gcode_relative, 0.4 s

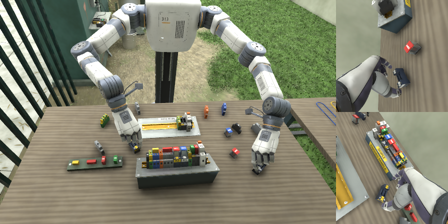R 697 -216 77, 0 0 -100, 87 50 0, 54, tips 15 -1 124, 15 94 125, 6 43 74, -10 40 66, -22 39 60. L 830 283 51, 41 29 -87, -58 82 0, 47, tips 15 -4 124, 15 -89 125, 6 -44 74, -10 -40 66, -21 -39 59. Base. Camera 1140 -158 693, -68 11 -72, 10 99 5

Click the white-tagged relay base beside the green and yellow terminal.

T1 G91 G1 X0.0 Y0.0 Z0.0 A0.0 B0.0 C0.0 S54.0
T2 G91 G1 X0.4 Y0.3 Z-16.7 A0.0 B0.0 C0.0 S38.0
T2 M100 (thumb) 0.1 -5.5 0.0
T2 M100 (index) 0.1 7.1 0.0
